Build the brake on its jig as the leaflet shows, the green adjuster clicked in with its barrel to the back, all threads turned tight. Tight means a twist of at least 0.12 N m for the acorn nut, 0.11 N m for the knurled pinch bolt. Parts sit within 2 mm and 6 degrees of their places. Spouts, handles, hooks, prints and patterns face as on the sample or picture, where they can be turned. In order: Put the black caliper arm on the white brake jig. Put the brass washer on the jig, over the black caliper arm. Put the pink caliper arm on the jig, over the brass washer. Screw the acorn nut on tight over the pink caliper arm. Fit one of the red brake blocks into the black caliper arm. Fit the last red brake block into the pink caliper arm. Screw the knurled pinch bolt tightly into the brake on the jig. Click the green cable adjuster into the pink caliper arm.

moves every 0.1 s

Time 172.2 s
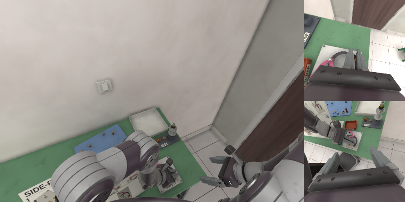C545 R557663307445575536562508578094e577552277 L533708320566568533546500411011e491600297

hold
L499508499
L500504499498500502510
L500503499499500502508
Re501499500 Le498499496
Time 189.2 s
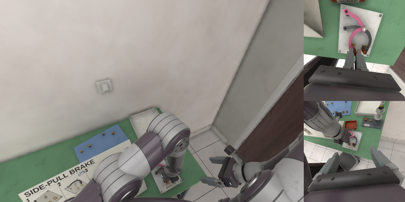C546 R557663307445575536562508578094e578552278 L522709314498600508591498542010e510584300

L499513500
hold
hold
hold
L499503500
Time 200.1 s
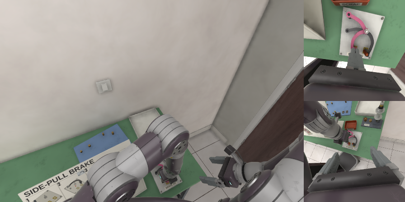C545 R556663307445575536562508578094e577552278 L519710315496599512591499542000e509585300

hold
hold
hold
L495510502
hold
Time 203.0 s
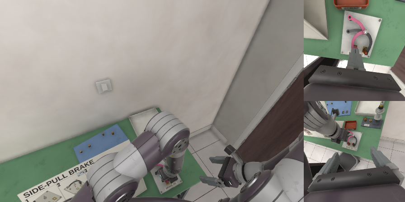C546 R556663306445575536562508578094e577551277 L519705314495599512591500542000e508580297

L491490522501508497500
L488497533501512496504
L485500542501515494500
L483501545501517493506
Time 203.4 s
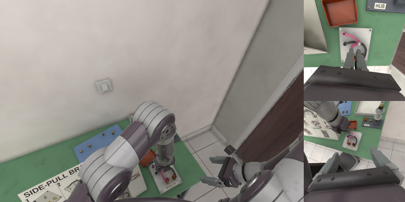C546 R556663306445575536562508578094e577552277 L514702328504599513596493526010e498578306

L484500543502516493500
L486498539502514494500
L485497536501514496505
Re501501501 L481497533499514498500e475505520
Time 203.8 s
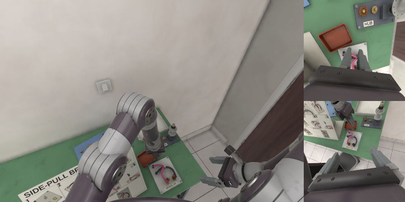C546 R557663306445575536562508578094e579552278 L508702343515598513599484506021e487580318

L478497533499513499500
L464495531498516502500
L453494527498517504500
L448498517498517504500
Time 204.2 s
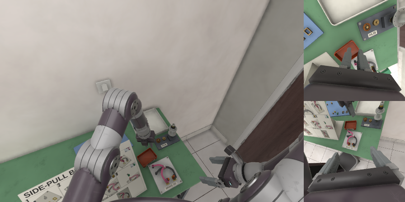C546 R557663306445575536562508578094e578552277 L493701358516599506597485482021e474582325

L445499510498517504503
L444500502498517505500
L444500496499517505500
L444501491500516504500
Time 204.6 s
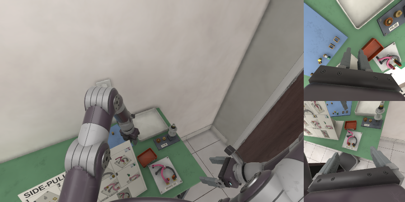C546 R557663306445575536562508578094e578552277 L469701360511599500591490459024e460582327

L445503488500516504500
L445504486501515505500
L445505485502515506500
L450506485502515505500
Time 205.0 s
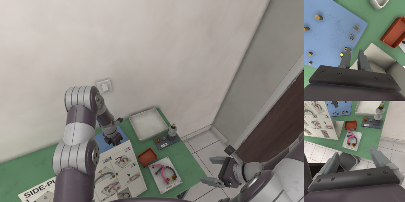C546 R557663306445575536562508578094e578552277 L445702356504600500580496440024e445582327

L456507486502513505500
L468511490501509504500
L483516494501506503500
L494516497
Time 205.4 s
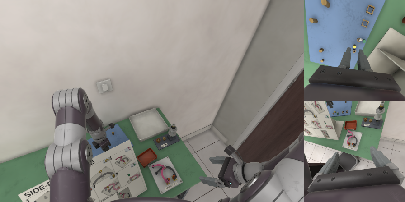C546 R557663306445575536562508578094e578552277 L432706352500600501571501430024e437585327

L499513498
L500509499
L500506499500500500500
L500502499
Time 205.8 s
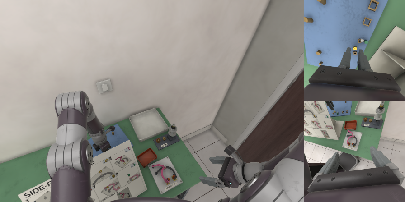C546 R557663306445575536562508578094e578552277 L431712352499600501570502429024e436589329

hold
hold
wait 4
L501500499
hold
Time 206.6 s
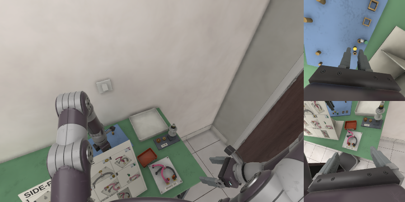C546 R557663306445575536562508578094e578552277 L431712351499600501570502429024e436589329

L500499499
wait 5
L500503499
L501508499499500500500
L501513499499500499500
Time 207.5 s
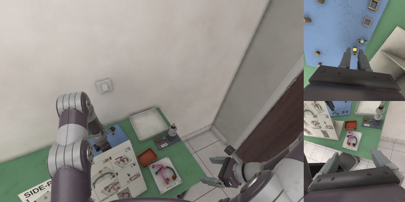C546 R557663306445575536562508578094e578552277 L431714351499600501570501429024e436591329

L501516499
L500514499
L500509499500500500500
L500504499
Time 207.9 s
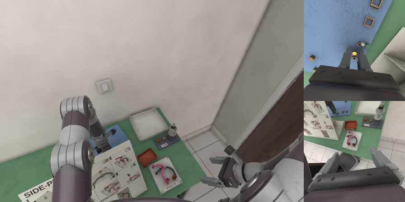C546 R557663306445575536562508578094e578552277 L432720351500600500570500429024e436596331

hold
L500499499
hold
L500499499500500500476
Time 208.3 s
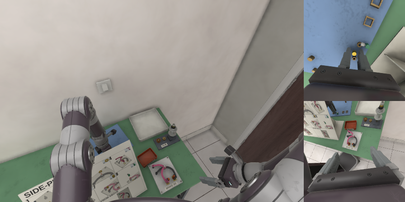C546 R557663306445575536562508578094e578552277 L432720351500600500570500429024e436597331

hold
hold
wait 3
L500494499
L500487499
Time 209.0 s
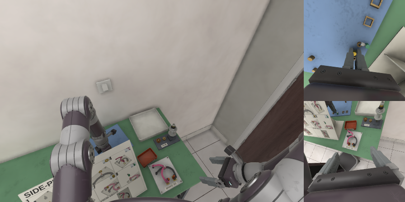C546 R557663306445575536562508578094e578552277 L432719351500600500570500429011e436596331

L502480499
L505475500499501499500
L515476501498504499500
L527481503497506500500
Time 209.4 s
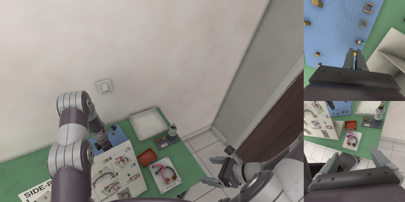C546 R557663306445575536562508578094e578552277 L435710352500600499568499427011e439588329

L538485505497508500500
L547487506496510500500
L551491506496511500500
L552494506496511499500
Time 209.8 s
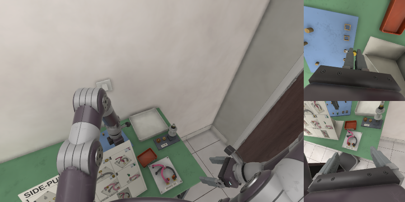C546 R557663306445575536562508578094e578552277 L451705354499600494559496419011e454585329

L552497503496511499500
L551499500497511500500
L551500495498511500500
L551500490499511499500
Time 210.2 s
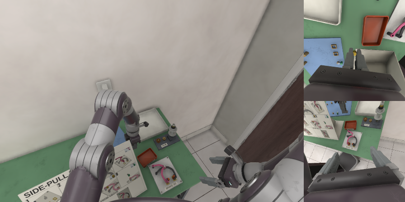C546 R557663306445575536562508578094e578552277 L476704355496599489543492410011e470587327

L548501482501511499500
L544501474502511498500
L539500466503511497500
L533498461504511497500
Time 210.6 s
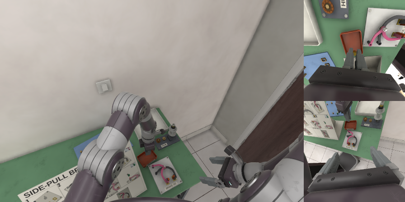C546 R557663306445575536562508578094e578552277 L494704346496600492529493405011e484585321

L526498457504511497500
L520498458503510496500
L513500465503508496500
L507505474502506498500
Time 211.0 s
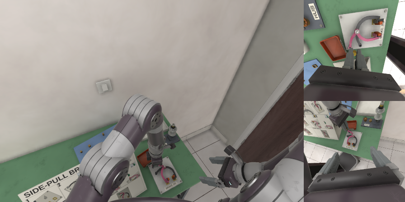C546 R556663306445575536562508578094e578552277 L505704328500600499513499401011e493580313

L503514485501504499500
L501520493
L499517498
L499511499
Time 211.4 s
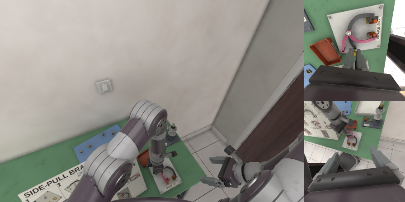C546 R557663306445575536562508578094e578552277 L506711324501600499509499400011e497586313

L499506500
L499504498
hold
hold
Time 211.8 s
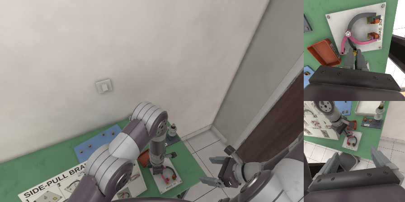C546 R557663306445575536562508578094e578552277 L506713324501600500509499400011e498588314

hold
hold
hold
L498499499
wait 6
L499500499
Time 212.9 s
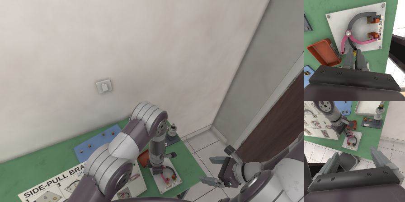C546 R557663306445575536562508578094e578552277 L506713324501600500509499400011e497588314

L499502499
L500503499
L500503499500500501500
L500504498
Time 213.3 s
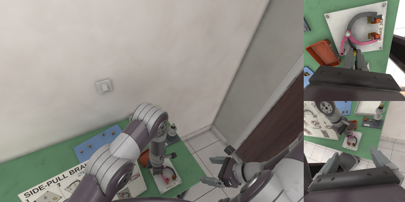C546 R557663306445575536562508578094e578552277 L506715324500600499509499400011e498589314

L499504498
L499504499501500500500
L499503500
L499499499500500500500
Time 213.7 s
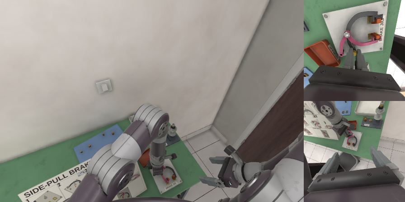C546 R556663306445575536562508578094e578552277 L506716324500600500509500400011e499590315

hold
hold
hold
hold
hold
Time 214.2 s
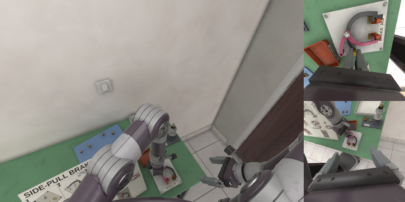C546 R557663306445575536562508578094e578552277 L506716323500600500509500400011e499590314

L499499500500507500500
L499499500500516499500
L499499500500532499500
L499499500500546499500
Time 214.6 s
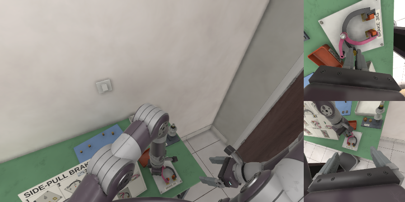C546 R556663306445575536562508578094e577552277 L506716323500600500483500401011e499590314

L499499500500553499500
L499499500500555499500
L499499500500555499500
Re501500500 L499499500499554499500e497501498
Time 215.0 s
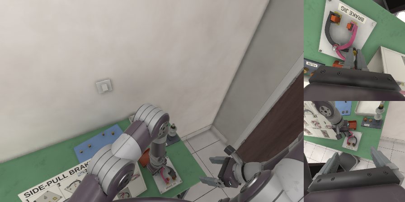C546 R556663306445575536562508578094e577552277 L506716323500600500417500444011e499590314

L500499500499554499500
L500499500499554499500
L500499500499555499500
L500499500500555499500
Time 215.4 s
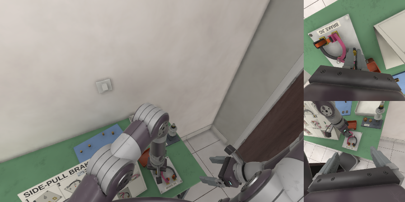C546 R557663306445575536562508578094e578551277 L506716323500600500401500512011e499590314

L500499500500554499500
L500499500500553499500
L500499500500544499500
L500499500499531499500
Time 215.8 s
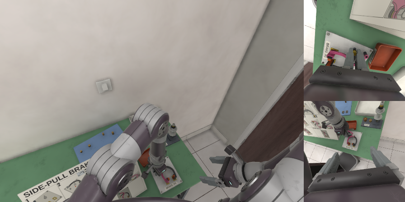C546 R557663306445575536562508578094e578551277 L506716323500600500445500583011e499590314

L500499500500517499500
hold
hold
hold
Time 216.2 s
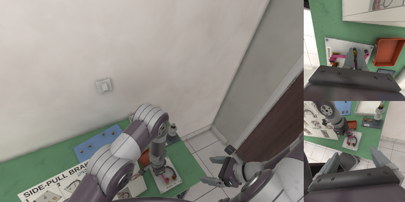C546 R557663306445575536562508578094e578551277 L506716323500600500458500591011e498590314

L500499500500500500510
L500499500500499500507
L499500499500493500500
L499500498500484500500
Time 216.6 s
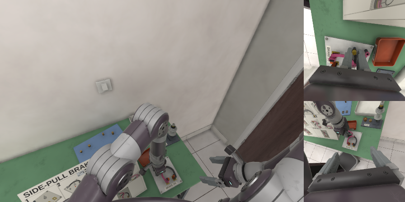C546 R557663306445575536562508578094e578551277 L506716324500600499454500589018e498590314

L499499498500468500500
L499499499501453500500
L499499500501447500500
L499499500500446501500
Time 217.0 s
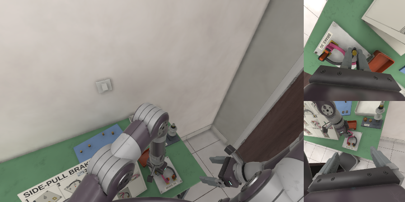C546 R557663306445575536562508578094e578551277 L506716323501600500411501546018e498590314

L499499499500445501500
L500499499500445501500
L500499499500446501500
L499499500500446501500
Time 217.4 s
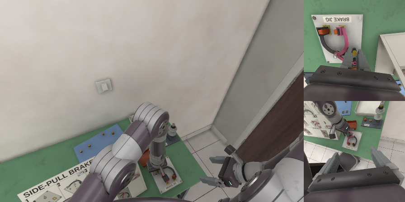C546 R557663306445575536562508578094e578551277 L506716323501600499403500475018e499590315

L499499500501446501500
L500499500501446501500
L500500499500446501500
L499500499500446501500
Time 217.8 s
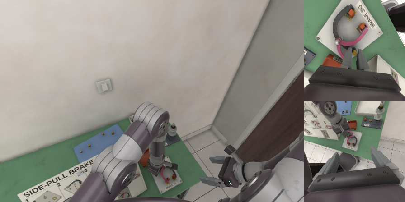C546 R557663306445575536562508578094e578551277 L506716323501600500452501412018e499590315

L499499500500446501500
L500499500500448501500
L500499500499461501500
L499499499499476501500
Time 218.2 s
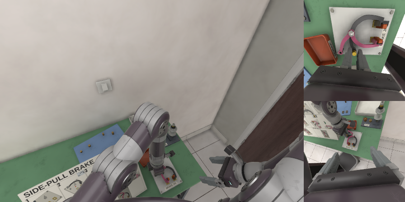C546 R557664306445575536562508578094e579552278 L506717323501600500532499405018e499591315

L500499500500482501500
L499500499500484501500
L499498499500490501500
L499499499
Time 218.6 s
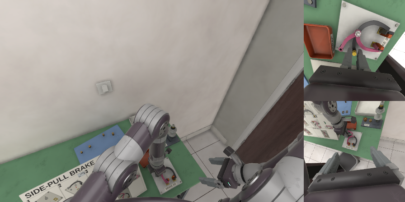C546 R556665306445575536562508578094e580553278 L506718323501600500553500415018e499592316

hold
L499499500500500501482
hold
hold
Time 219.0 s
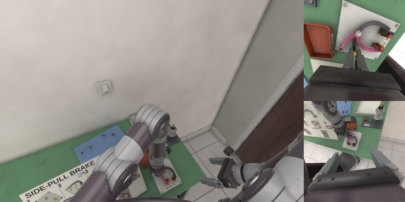C546 R557665306445575536562508578094e580553278 L506718323501600500553500416011e499592316

hold
L499499499499501501500
Re493502494 L499499499499507501500e497502497
L499499499500516501500e496501494
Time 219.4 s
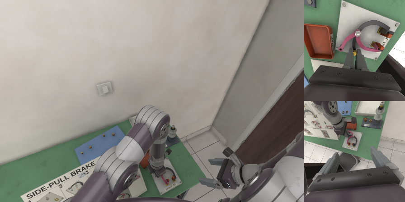C546 R556667306445575536562508578094e579555278 L506720323500600500550500413011e500593316

L499499499500532500500
L499499499500547501500
L499499499500553501500
L499499499499554501500
